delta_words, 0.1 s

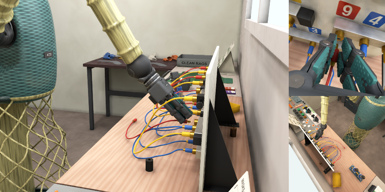R 139 341 971, 68 71 -19, -27 1 -96, 13. Camera 527, 0 27 96, 100 0 0

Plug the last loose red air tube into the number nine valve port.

R right 2 near 1 tipaway 0 close 13
